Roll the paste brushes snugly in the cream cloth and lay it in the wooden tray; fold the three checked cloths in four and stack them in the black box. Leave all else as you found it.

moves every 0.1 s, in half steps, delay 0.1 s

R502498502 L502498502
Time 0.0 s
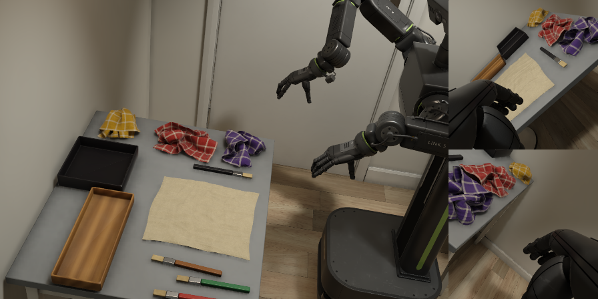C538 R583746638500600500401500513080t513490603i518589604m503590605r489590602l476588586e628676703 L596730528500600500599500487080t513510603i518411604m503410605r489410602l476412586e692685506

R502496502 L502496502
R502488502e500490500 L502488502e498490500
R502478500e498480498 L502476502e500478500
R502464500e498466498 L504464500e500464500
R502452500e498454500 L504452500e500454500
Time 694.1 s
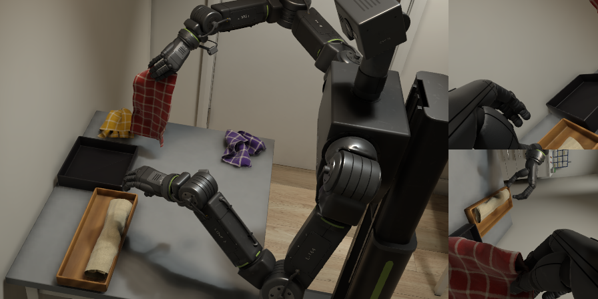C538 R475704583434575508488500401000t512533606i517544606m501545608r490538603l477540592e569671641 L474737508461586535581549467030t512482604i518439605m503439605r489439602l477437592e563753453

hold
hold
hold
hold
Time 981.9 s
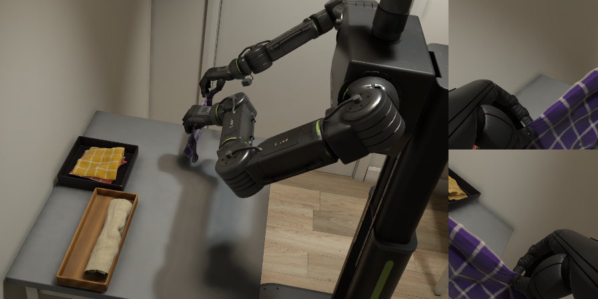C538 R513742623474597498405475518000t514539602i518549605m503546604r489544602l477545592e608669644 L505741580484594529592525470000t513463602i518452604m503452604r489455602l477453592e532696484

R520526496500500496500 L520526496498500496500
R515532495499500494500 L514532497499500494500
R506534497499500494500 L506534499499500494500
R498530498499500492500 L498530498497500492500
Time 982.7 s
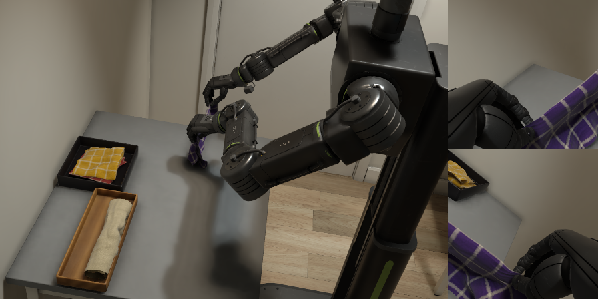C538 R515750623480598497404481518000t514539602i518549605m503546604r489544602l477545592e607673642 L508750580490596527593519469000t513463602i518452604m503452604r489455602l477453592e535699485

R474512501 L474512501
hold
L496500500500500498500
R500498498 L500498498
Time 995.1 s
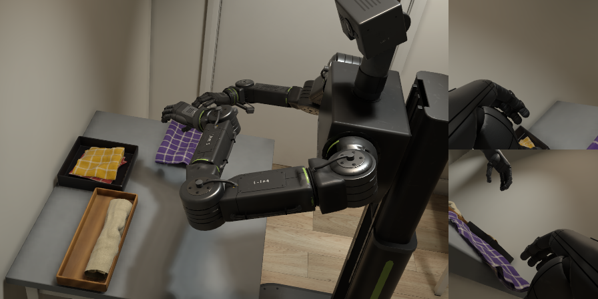C538 R510772635439560449454420461063t512502605i517577605m503577605r489578602l477576591e597736625 L492731569470586540577547456038t512486605i518435606m503435606r489435602l477432592e513704465

R499506494
hold
hold
hold
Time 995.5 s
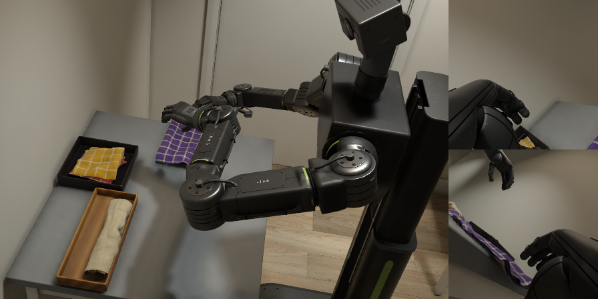C538 R508774634438558447456419462063t512501605i518577605m503578605r489578602l477576591e594737623 L492731569470586540577547456038t512486605i518435606m503435606r489435602l477432592e513704465

R489498487e494498501
R476498476
R465496466
R461496464
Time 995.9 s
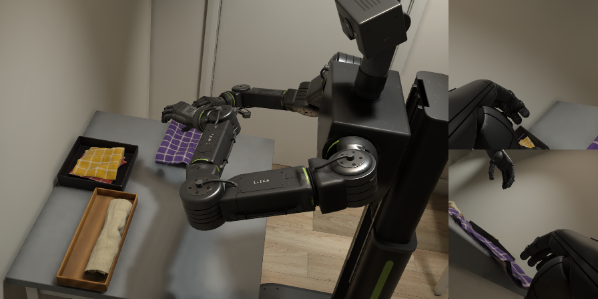C538 R506774632438559448455419462063t512501605i518577605m503578605r489578602l477576591e593737623 L492731569470586540577547456038t512486605i518435606m503435606r489435602l477432592e513704465

R460498462
R461498464t500502500i500497500m500497500r500497500l499500500
R473494473t500503500i500498500m500499500r500496500l499500500
R485490486t500509500i500495500m500498499r500494500l500498500
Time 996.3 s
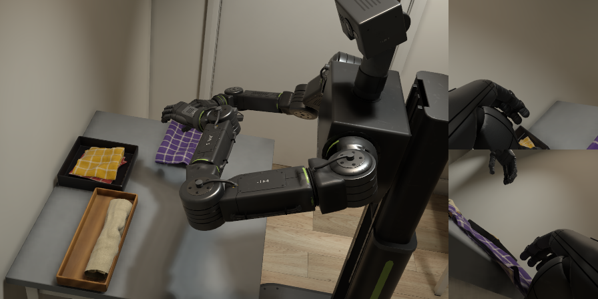C538 R500774626438559447455419462061t513502605i518576605m503576605r489576602l477575592e591738621 L492731569470586540577547456038t512486605i518435606m503435606r489435602l477432592e513704465

R496488496t500504500i500496500m500496500l500498500
R502488500t500504500i500495500m500495500r500495500l500497500
R504488502t500504500i500495500m500495500r500495500l500499499
R504488502i500495500m500495500r500495500l499498499
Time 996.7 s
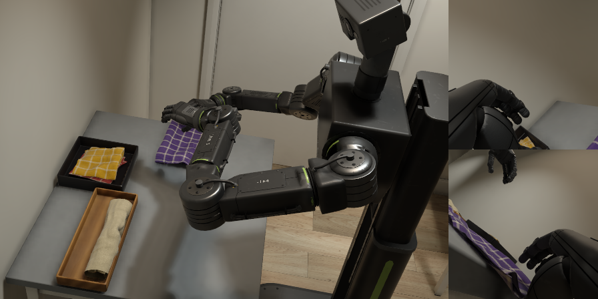C538 R499773626438559448455419462050t513508605i518571605m503572605r489570602l478569593e590739621 L492731569470586540577547456038t512486605i518435606m503435606r489435602l477432592e513704465

R502488502t500504500i500495500m500495500r500495500l499497498
R502488502t500506500i500495500m500493500r500495500l499496498
R504490502t500506500i500495500r500495500l500494499
Rt500506500i500493500m500493500r500493500
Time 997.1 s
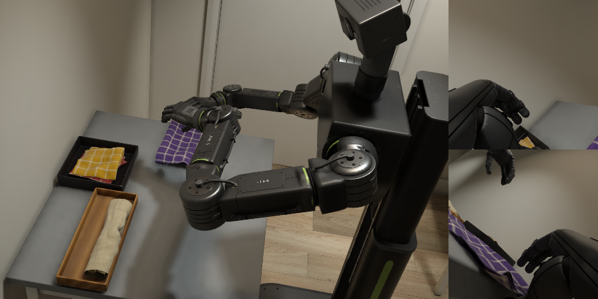C538 R499772626438559448455419462037t513514605i518564605m503565605r489564602l477564592e591738621 L492731569470586540577547456038t512486605i518435606m503435606r489435602l477432592e513704465

R506496501t500509500r500495500l500495500
R506498501t500506500i500493500m500493500r500494500l500495500
R506498501t500510500i500495500m500490500r500495500l500495500
R506498501t500504500i500495500m500495500r500495500l500495500
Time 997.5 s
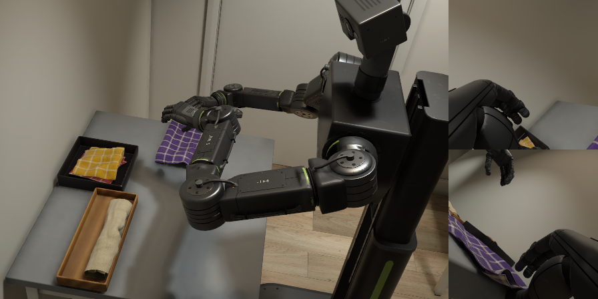C538 R499771627438559448455419462021t513522605i518556605m503557605r489557602l477557592e591738622 L492731569470586540577547456038t512486605i518435606m503435606r489435602l477432592e513704465

R506498501t500505500i500495500m500495500r500495500l500495500
Rt500505500i500495500m500495500r500495500l500495500
R504498500t500505500i500494500r500495500l500495500
Rt500506500i500494500m500495500r500495500l500495500
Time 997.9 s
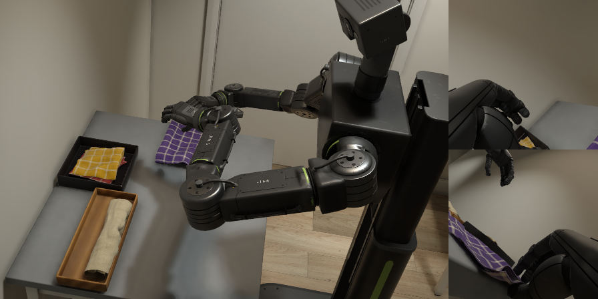C538 R500771627438559448455419462008t513529605i518550606m503549605r489550602l477551592e592738622 L492731569470586540577547456038t512486605i518435606m503435606r489435602l477432592e513704465

Rt500506500i500494500m500495500r500495500l500495500
Rt500506500i500494500m500494500r500495500l500495500
Rt500507500i500493499m500494500r500495500l500495500
Rt500508499i500492498m501493499r500495500l500494500
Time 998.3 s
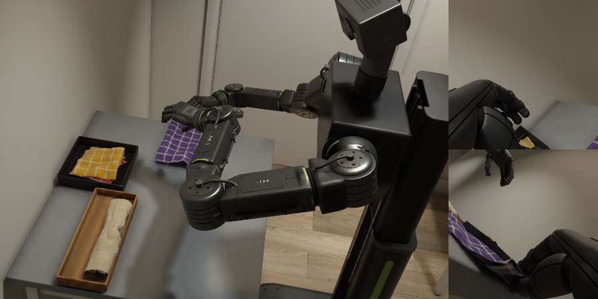C538 R500771627438559448455419462000t513533606i518546606m503545606r489544602l476545592e592738622 L492731569470586540577547456038t512486605i518435606m503435606r489435602l477432592e513704465

Rt500511497i499493498m501496498r500495500
Rt501522493i498488496m501492496
Rt503530488i497485493m501490495
Rt503530488i498483493
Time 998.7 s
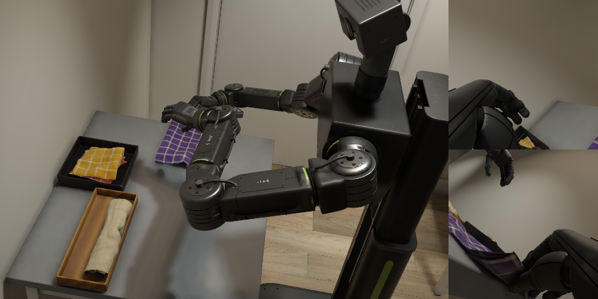C538 R500771627438559448455419462000t513533606i518545606m503543607r489539602l476540592e592738622 L492731569470586540577547456038t512486605i518435606m503435606r489435602l477432592e513704465

hold
Ri495485493
hold
Ri498484493
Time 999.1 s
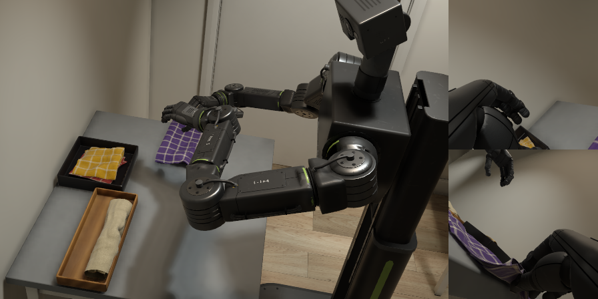C538 R500771627438559448455419462000t512534606i518544606m505544608r489539602l476540592e592738622 L492731569470586540577547456038t512486605i518435606m503435606r489435602l477432592e513704465

hold
L501498494
L500498484
R500496498 L497498468
R500488496 L495496453
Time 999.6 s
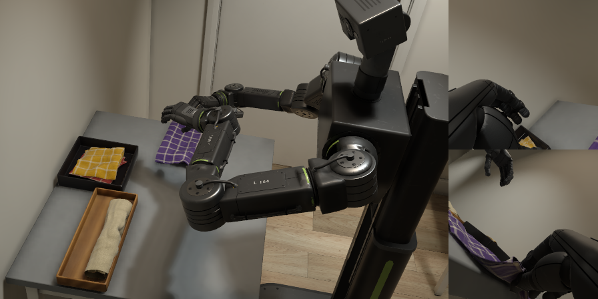C538 R500771627438559448455419462000t512534606i519544606m505544608r489538602l476540592e592738622 L492731568470586540577547456038t512486605i518435606m503435606r489435602l477432592e513704464

R500480496 L490496441e502490442
R501468494 L487494432e505486434
R499460494502500500500 L485496428t500501500i500499500m500499500r500499500e507484428
R499456490512498505500 L485496428
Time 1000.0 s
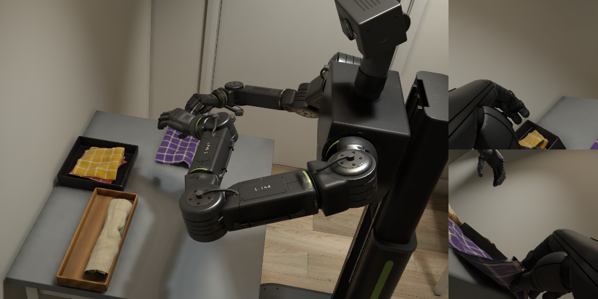C538 R500768627438559448455419462000t512534606i519544606m505544608r489538602l476540592e593738622 L490730559469586540577547457039t512486605i518435606m503435606r489435602l477432592e514703456

R499456488523498512500 L485498430r500499500l500499500
R502460484532496517500e527488515 L482498434
R500460484536496520500e527488515 L482498436t501501500i500499500m500499500r500499500
R500460480538496520500e527488515 L484498436
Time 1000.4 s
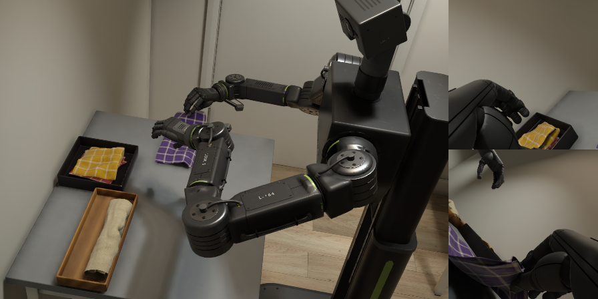C538 R499762626435561454461422452000t512534606i519544606m505544608r489538602l476540592e597736624 L487730548470586540577547457040t512487605i518434606m503434606r489434602l477432592e516701445

R500460478538496520500 L484498438t500501500r500499500l500499500
R500458476538496522500 L484498438498500500500t500501500
R501458474538496522500 L484498438t500501500i500499500m500499500r500499500
R499454474538496522500 L484498438498498502500t500501500
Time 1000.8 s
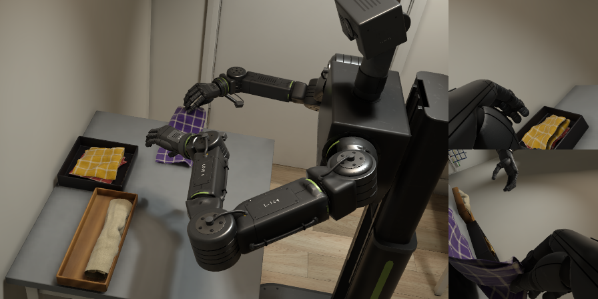C538 R499756623429562466470430435000t512535606i519544606m505544608r489538602l476540592e602735626 L484730539470587540577547456042t513488605i518434606m503433606r489433602l477431592e519700436

R499454472538494518500 L484498436t500501500i500499500r500499500l500499500e525484448
R497448470535494512500 L484500436t500501500e527484448
R495444465532492505500 L482502436t500502500i500499500m500499500r500499500e529484447
R492436459528492499500 L482504436500500502500t500501500e531486451
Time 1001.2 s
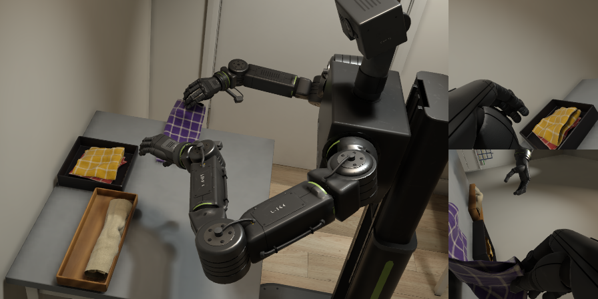C538 R498750620425561475477441423000t512535606i519544606m505544608r489538602l476540592e605732628 L482730530469587539577547457044t513489605i518433606m503432606r489432602l477430592e523698427

R492432455529492495500 L482506436t500501500i500498500m500498500r500498500l500499500
R491426449527492495500e489432549 L482508436t500501500
R489424445527492495500 L482510436500500502500l500499500
R488420441527492495500 L480512436t500501500
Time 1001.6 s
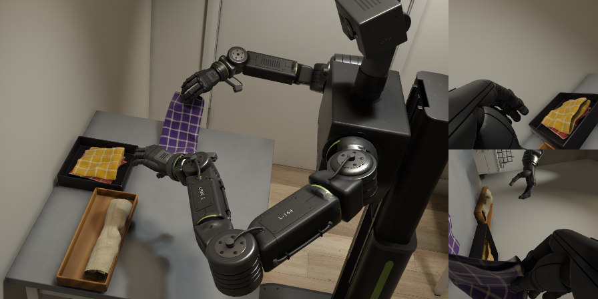C538 R497739612427566483480456413000t512535606i519544606m505544608r489538602l476540592e605724635 L479731519468586539576548456047t512490605i518431606m503431606r489430602l477429592e528696419

R490422443527492495500 L482512438500498502500
R494440457519494496500 L486508454
L495504473
hold
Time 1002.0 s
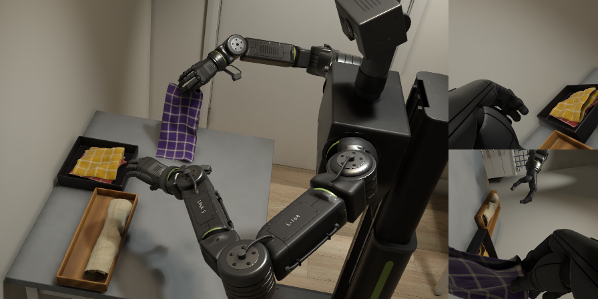C538 R495728604430570489482468407000t512535606i519544606m505544608r489538602l476540592e601713641 L476733510467586539576549457048t512491605i518431606m503430606r489430602l477428592e533695413

hold
R502498498
hold
hold
hold
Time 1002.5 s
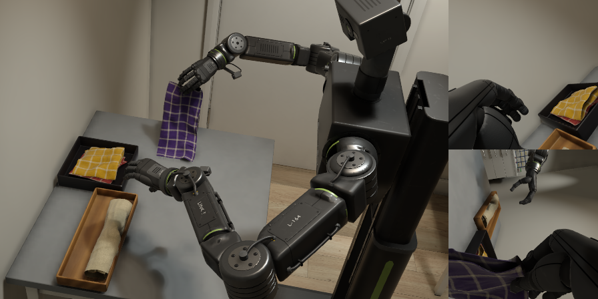C538 R495727604430571489483469407000t512535606i519544606m505544608r489538602l476540592e600711642 L475733510467586539576549457048t512491605i518431606m503430606r489430602l477428592e534695413

L502500500
hold
hold
L500500500
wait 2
L502498500
hold
R499486490506500499500
R494462475512498499500
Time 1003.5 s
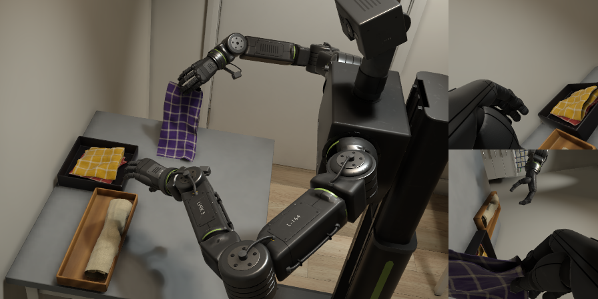C538 R495727604430571489483469407000t512535606i519544606m505544608r489538602l476540592e600711642 L475733510467586539576549457048t512491605i518431606m503430606r489430602l477428592e534695413

R488442461518496498500
R483430452520494496500
R477430451522494496500
R475432453522496496500
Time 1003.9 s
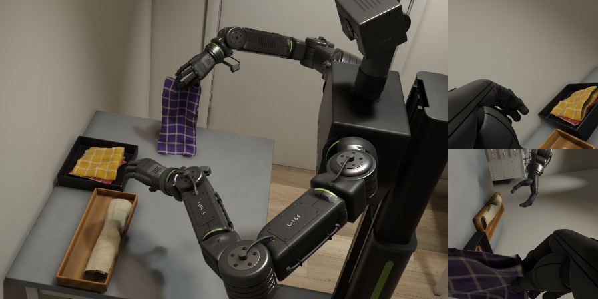C538 R493720599431572494484476404000t512535606i519544606m505544608r489538602l476540592e595707643 L475733510467586539576549457048t512491605i518431606m503430606r489430602l477428592e534695413

R470438455524496496500
R468442457524496498500
R466446458520496498500
R462450460516498500500
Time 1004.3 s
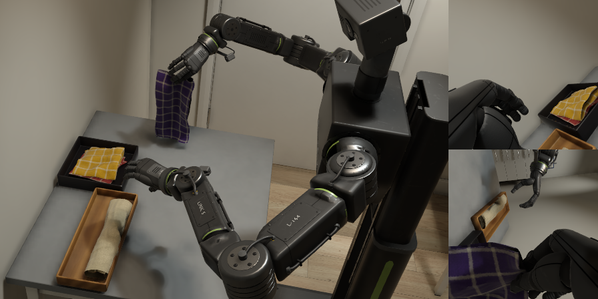C538 R488710592433574503486491401000t512535606i519544606m505544608r489538602l476540592e582706641 L475733510467586539576549457048t512491605i518431606m503430606r489430602l477428592e534695413

R455454463510498499500
R449458465508498499500
R445464466506500499500
R443470468506500501500e429474469
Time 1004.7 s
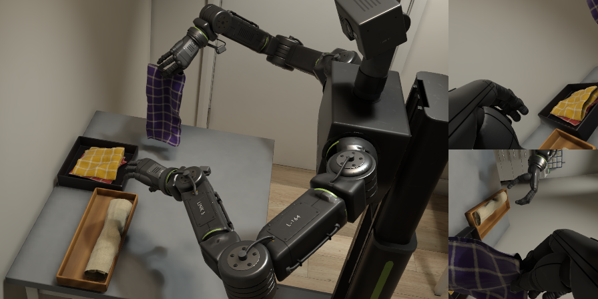C538 R480703586434575506487497401000t512535606i519544606m505544608r489538602l476540592e569706637 L475733510467586539576549457048t512491605i518431606m503430606r489430602l477428592e534695413

R443476470506500501500e438472472
R444482474e443474470
R444488474e445482466
R444492474e447490463
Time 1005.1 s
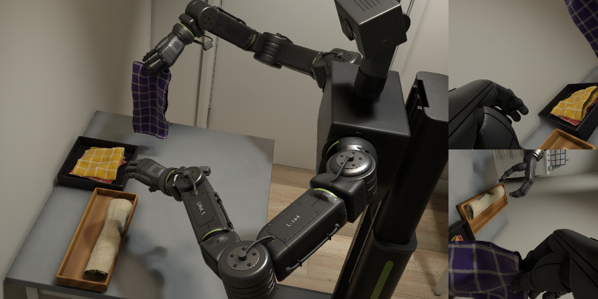C538 R471699582434575508487500401000t512535606i519544606m505544608r489538602l476540592e558702632 L475733510467586539576549457048t512491605i518431606m503430606r489430602l477428592e534695413

R444494474
R446494477
R448494481
R451494483
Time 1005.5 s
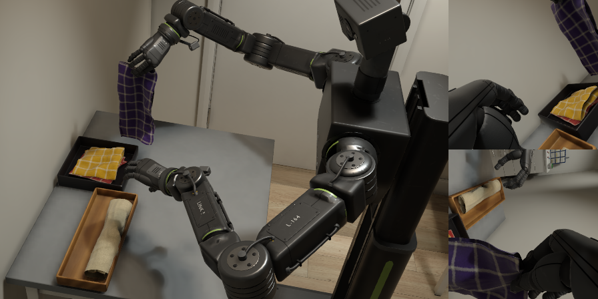C538 R461699578434575508487500401000t512535606i519544606m505544608r489538602l476540592e550700626 L475733510467586539576549457048t512491605i518431606m503430606r489430602l477428592e534695413

R455496485
R459498488
R463500488
R465500490
